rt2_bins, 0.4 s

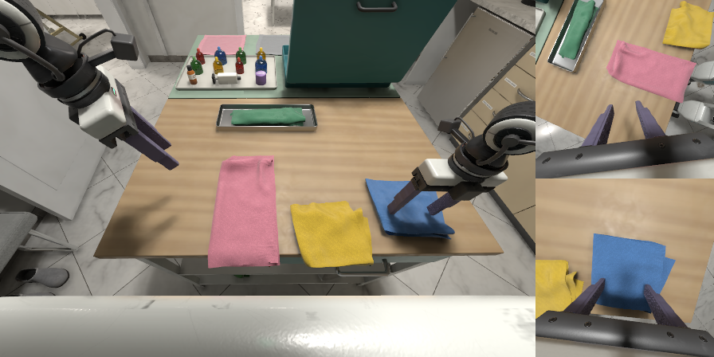R 365 -366 856, 0 0 -100, -3 -100 0, 90. L 432 217 989, 17 -21 -96, -87 -49 -5, 50. Base. Head 0 55. Camera 142 0 1310, 57 0 -82, 0 -100 0

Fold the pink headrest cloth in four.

0 128 127 113 128 128 128 76 128 128 128 128 128 128 155 128 128 128 128 128
